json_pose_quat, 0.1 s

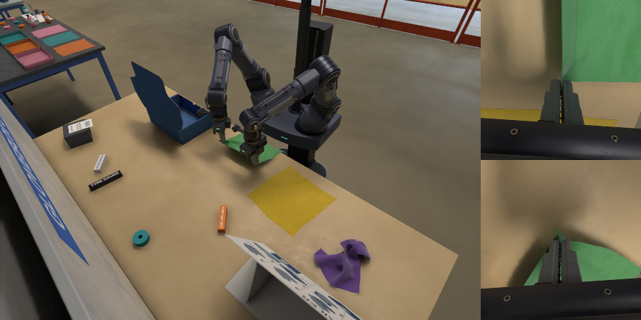R 483 -89 862, -1 0 -100, -85 -53 1, 2. L 507 120 862, -9 0 -100, -99 10 9, 2. Base. Camera 1143 635 1675, -52 -49 -70, -64 77 -6
{"right": {"position": [0.483, -0.089, 0.862], "rotation": [0.003, 0.875, -0.484, -0.004], "gripper": 0.002}, "left": {"position": [0.507, 0.120, 0.862], "rotation": [0.031, 0.669, -0.742, -0.031], "gripper": 0.002}, "base": [0.000, 0.000, 0.000]}

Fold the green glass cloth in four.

{"right": {"position": [0.483, -0.090, 0.862], "rotation": [0.004, 0.875, -0.484, -0.003], "gripper": 0.000}, "base": [0.033, -0.003, 0.000]}
